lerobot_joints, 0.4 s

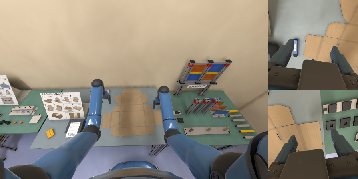R joints 3 22 79 -2 -101 -4, 565 -251 90, 0 -4 -100, 0 -100 4, 87. L joints 1 28 80 -2 -108 -1, 596 230 150, 0 4 -100, 0 -100 -4, 94. Torso joints 796. Base. Camera 105 -4 869, 65 -3 -76, -5 -100 0
{"right_j1.pos": 3.2, "right_j2.pos": 21.8, "right_j3.pos": 79.3, "right_j4.pos": -2.3, "right_j5.pos": -101.2, "right_j6.pos": -3.7, "right_grip.pos": 93, "left_j1.pos": 0.7, "left_j2.pos": 28.4, "left_j3.pos": 79.6, "left_j4.pos": -2.1, "left_j5.pos": -108.2, "left_j6.pos": -1.3, "left_grip.pos": 100, "t1.pos": 796.4, "forward.pos": 0.0, "left.pos": 0.0, "turn_left.pos": 0.0}

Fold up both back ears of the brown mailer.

{"right_j1.pos": -4.3, "right_j2.pos": 30.5, "right_j3.pos": 60.1, "right_j4.pos": -7.5, "right_j5.pos": -90.8, "right_j6.pos": 3.8, "right_grip.pos": 20, "left_j1.pos": -4.2, "left_j2.pos": 31.0, "left_j3.pos": 59.8, "left_j4.pos": -7.8, "left_j5.pos": -91.4, "left_j6.pos": 4.2, "left_grip.pos": 37, "t1.pos": 796.5, "forward.pos": 0.2, "left.pos": 0.0, "turn_left.pos": 0.0}
